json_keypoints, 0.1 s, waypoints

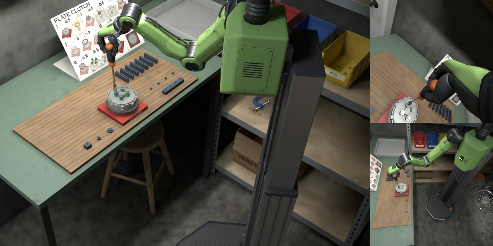R 545 -318 1172, -2 -6 -100, 87 -50 2, 23, tips 15 27 124, 24 65 125, 5 66 126, -10 43 55. Base. Camera 177 1252 2317, 3 -73 -69, -100 -8 4
{"arm": {"points": [547.5, -310.0, 1291.3, 526.9, -306.8, 1171.2, 563.9, -328.2, 1171.9], "thumb": [14.8, 27.4, 124.4], "index": [23.6, 64.6, 125.0], "middle": [5.3, 65.8, 125.6], "ring": [-10.1, 43.3, 55.5]}, "base": [0.0, 0.0, 0.000]}

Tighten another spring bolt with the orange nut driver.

{"arm": {"points": [545.3, -309.9, 1287.3, 531.6, -310.8, 1167.3, 555.2, -324.6, 1167.8], "thumb": [15.5, 43.7, 120.2], "index": [22.8, 58.7, 123.2], "middle": [5.8, 56.7, 122.7], "ring": [-10.0, 42.9, 55.8]}}
